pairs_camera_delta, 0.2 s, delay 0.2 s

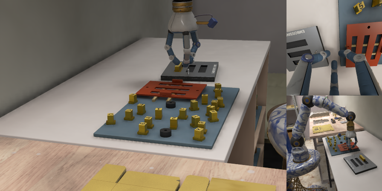R 123 -105 1356, 6 95 31, -80 23 -55, 26, tips 0 -21 147, 18 11 147, -18 11 147. Base. Camera 395, -3 -95 -31

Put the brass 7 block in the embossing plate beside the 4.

position x=+1 y=+22 z=-68 rotation rx=-1.5 ry=-35.3 rz=-11.3 grip=-1 thumb thumb_x=+0 thumb_y=+0 thumb_z=+0 index index_x=-1 index_y=+0 index_z=+0 middle middle_x=+0 middle_y=+0 middle_z=+0 | base forward=+0 left=+0 turn_left=+0.0
